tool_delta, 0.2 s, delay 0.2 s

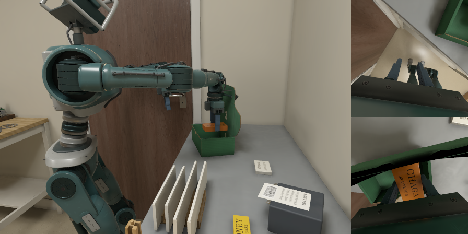R 164 318 994, -1 100 -1, 11 -1 -99, 57. L -52 273 1225, 10 99 2, 18 0 -98, 40. Base. Camera 434, -1 26 97, 100 4 0

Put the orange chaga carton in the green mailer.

R502500520500500500498 L500500500
